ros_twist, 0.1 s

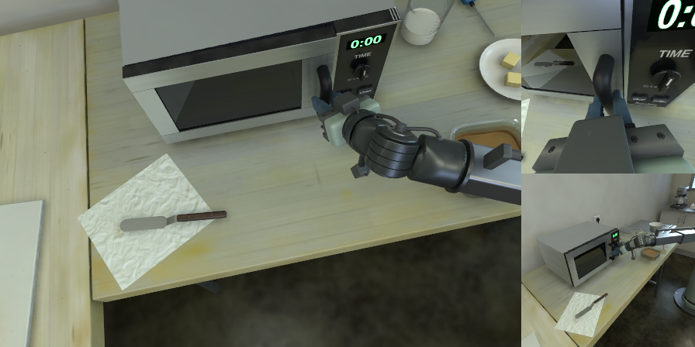R 601 938 136, 82 24 -52, 27 -96 0, 22. Camera 197 1083 816, 38 1 -92, -19 -98 -9

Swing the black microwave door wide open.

twist: {linear: {x: -0.144, y: 0.037, z: 0.000}, angular: {x: -0.08, y: 0.00, z: 0.07}}
gripper: {position: 0.001}
